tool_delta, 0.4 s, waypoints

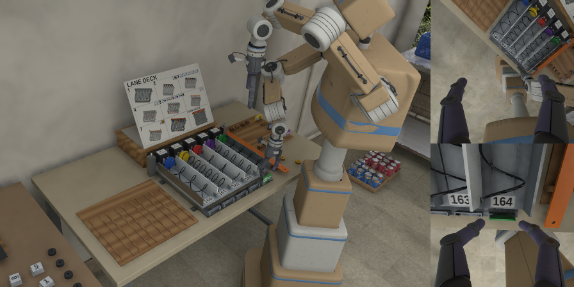R 330 1046 1399, -2 100 1, 73 1 68, 61, tips 0 -40 146, 0 38 147. L 174 610 1248, 0 100 0, 3 0 100, 126, tips 0 75 146, 0 -74 147. Base. Camera 1105, 5 55 83, 100 -9 0

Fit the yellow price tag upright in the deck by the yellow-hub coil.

R541519434500500500501t500499500i500502500 L500499500 B500500500
